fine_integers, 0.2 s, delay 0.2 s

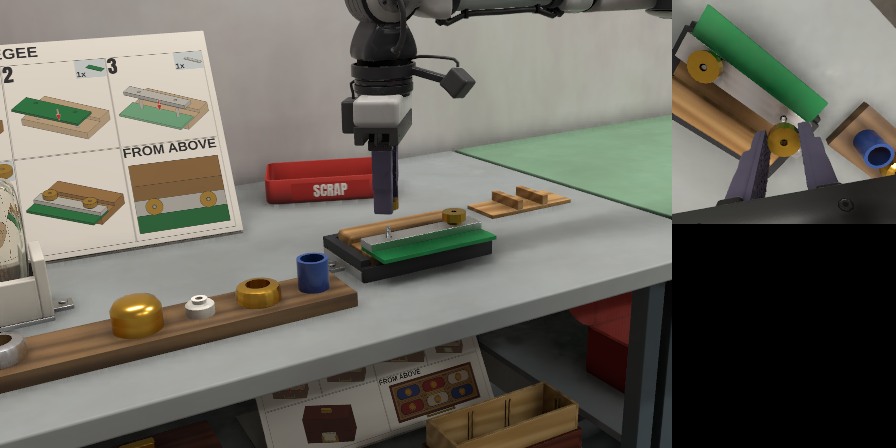R 593 287 888, 1 1 -100, -90 43 0, 27. Base. Camera -200 514 1128, 93 -20 -31, -22 -97 -5
59330,28670,88801,-16663,26522,8,2679,0,0,0

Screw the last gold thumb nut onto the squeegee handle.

59181,28523,87850,-18468,25373,-37,1620,-11,3,1
